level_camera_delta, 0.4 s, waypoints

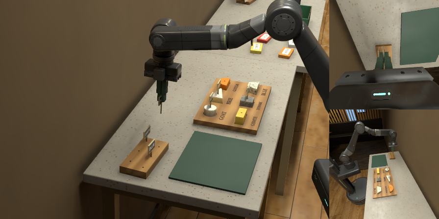R 14 817 1593, -1 100 -4, 94 0 -35, 3. Base. Camera 991, 1 48 88, 100 -3 0

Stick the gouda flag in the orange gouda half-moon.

R577500625500499500497 B500500500
